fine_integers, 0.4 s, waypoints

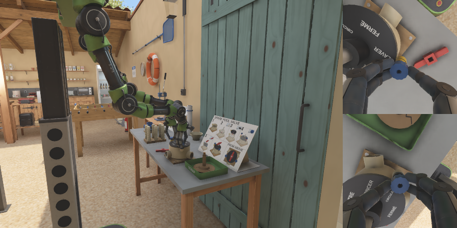R 575 -84 929, -8 -4 -100, -83 -55 9, 21, tips 0 -21 144, 12 17 146, -12 17 146. L 574 79 930, 4 -8 -100, -51 85 -9, 21, tips 0 20 144, 12 -18 146, -12 -18 146. Base. Camera 47 -1151 1329, 39 91 -17, 92 -39 -1
57517,-8434,92915,27006,-14498,-773,2098,0,-2131,14372,1151,1665,14596,-1151,1689,14632,57426,7866,92960,-8335,30073,-1315,2124,0,2006,14442,1152,-1810,14627,-1151,-1845,14617,0,0,0

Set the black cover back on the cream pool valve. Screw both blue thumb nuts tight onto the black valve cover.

57626,-8377,92935,28086,-12192,-675,2624,0,-2491,14390,1151,1961,14621,-1152,1982,14654,57397,7892,92988,-10650,29261,-1276,2651,0,2328,14454,1151,-2147,14647,-1151,-2179,14637,13,0,2
